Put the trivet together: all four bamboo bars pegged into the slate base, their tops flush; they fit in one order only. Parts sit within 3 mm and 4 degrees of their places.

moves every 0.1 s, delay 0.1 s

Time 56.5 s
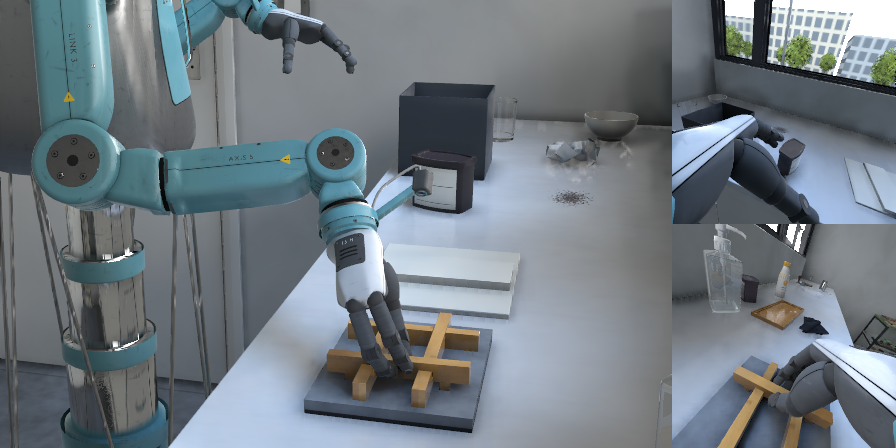C518 R518606474540591490475500403011t515534625i522559626m504560625e431562505 L494556660530563429408501462096t515512623i521394624m504394625e395563673

hold
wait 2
R500502500500500502500
R501504500500500503500
R501504500
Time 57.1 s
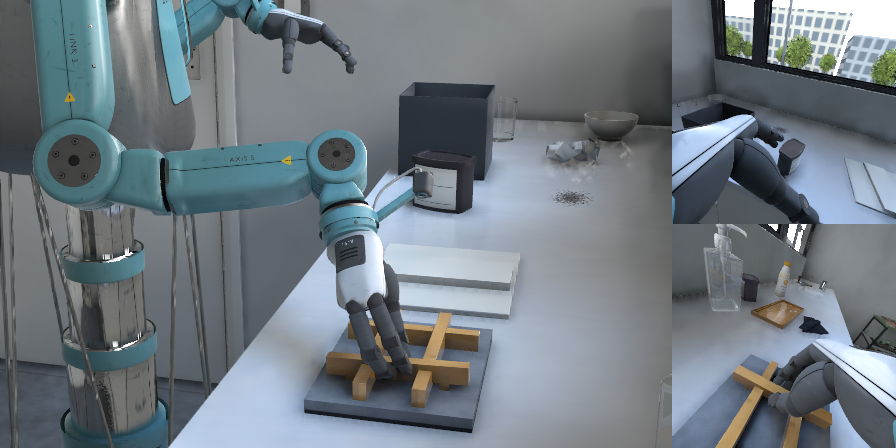C518 R518607474538592490475500403011t515534625i522559626m504560625e432562505 L494556660530563429408501462096t515512623i521394624m504394625e395563673

R500503500
hold
R500501500
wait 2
R500500500t500503499
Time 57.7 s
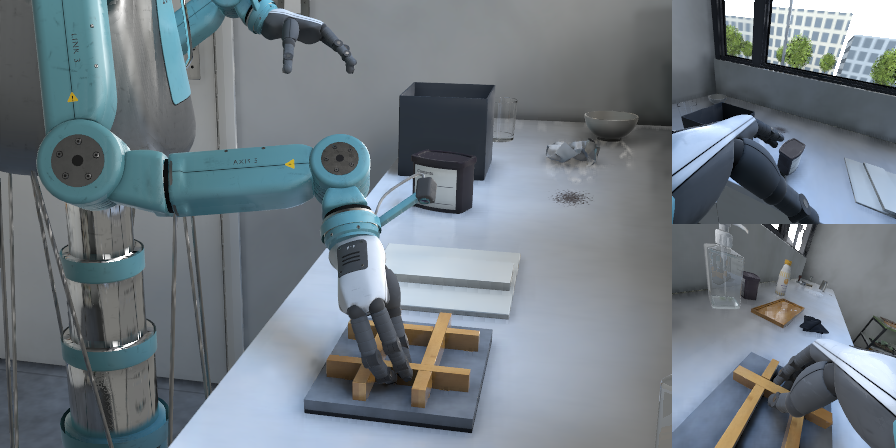C518 R518607474538592490475500403011t515533625i522559626m504560625e432562505 L494556660530563429408501462096t515512623i521394624m504394625e395563673

R500499500t500501500i500499500
Rt500499500i500501500m500501500
R500497500t500499500i500502500m500502500
R500488500t500498500i500502500m500503500
R499477500t500497500i500503500m500503500
R497466502t500494500i500506500m500506500e500496491
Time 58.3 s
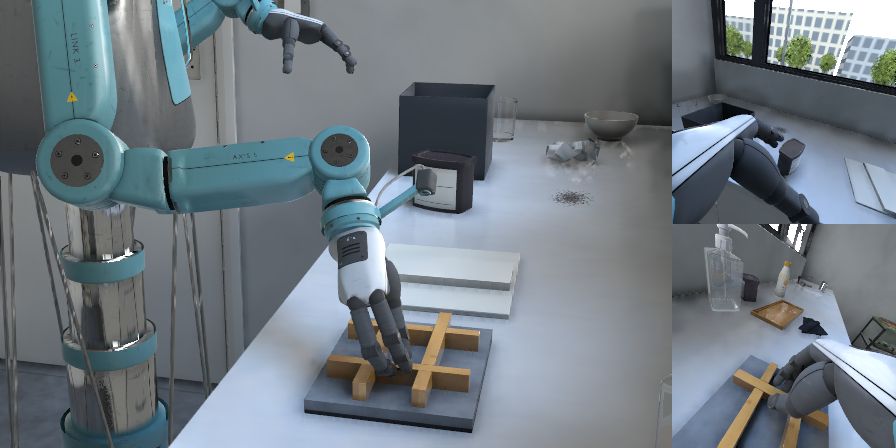C518 R517602474538592490475500403016t515531625i522562626m504563625e432562504 L494556660530563429408501462096t515512623i521394624m504394625e395563673

R493458505t500490499i500510499m500510500e498496490
R484458511t500487499i500514499m500514500e493498494
R476463515t500484499i500516499m500517500e487499497
R474471516t500486500i500514500m500513500
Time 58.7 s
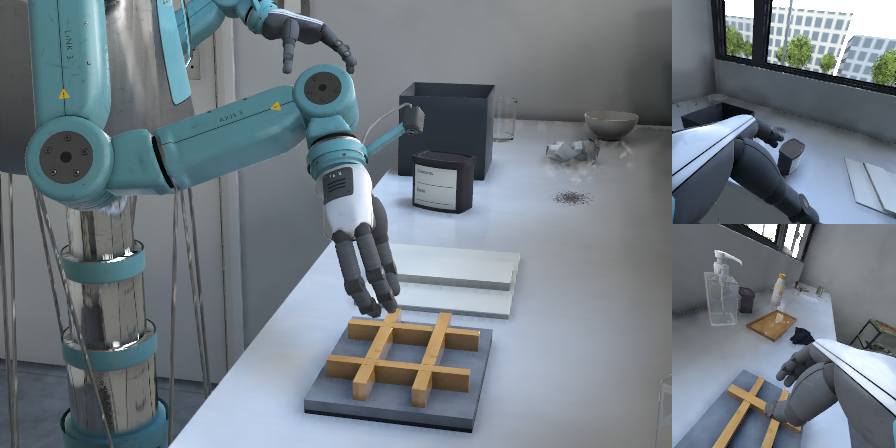C518 R511585478538592490475500403043t515519624i522576625m504577625e429561501 L494556660530563429408501462096t515512623i521394624m504394625e395563673

R477480514
R487491508
hold
R500500500
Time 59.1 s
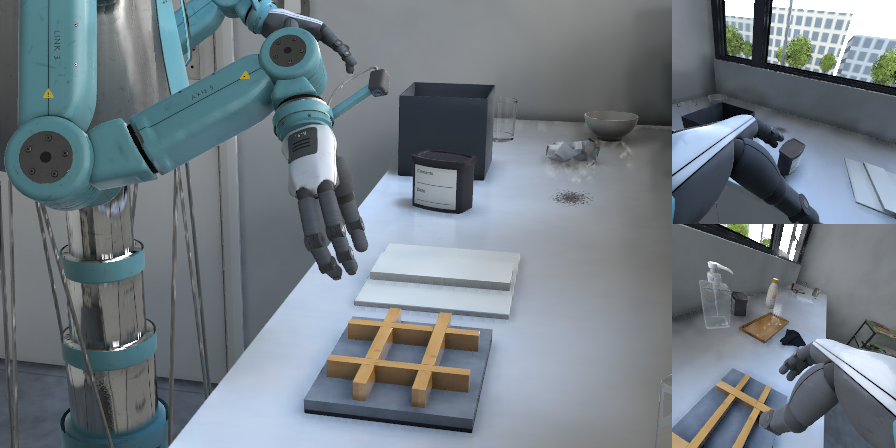C518 R505579482538592490475500403060t515509624i522584625m504584625e425561502 L494556660530563429408501462096t515512623i521394624m504394625e395563673

hold
hold
hold
hold
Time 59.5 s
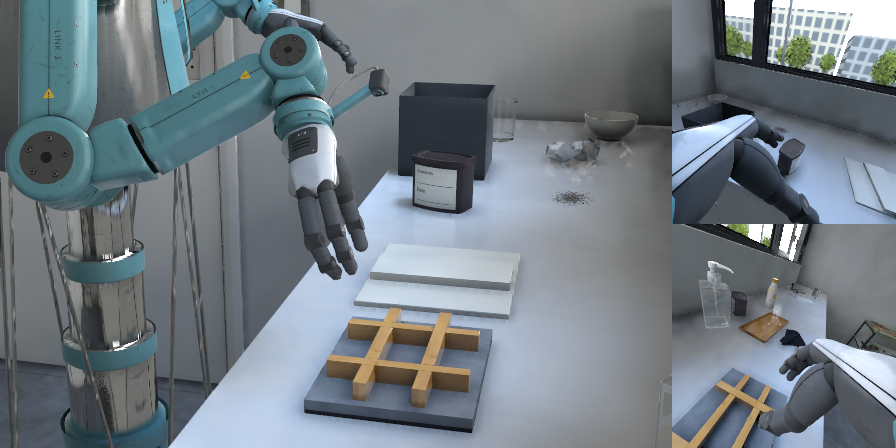C518 R505579482538592490475500403060t515509624i522584625m504584625e425561502 L494556660530563429408501462096t515512623i521394624m504394625e395563673

hold
hold
hold
hold
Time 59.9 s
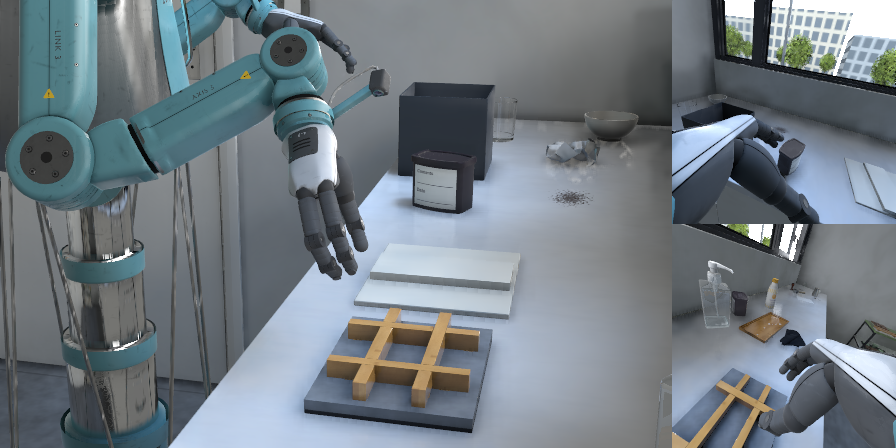C518 R505579482538592490475500403060t515509624i522584625m504584625e425561502 L494556660530563429408501462096t515512623i521394624m504394625e395563673

done
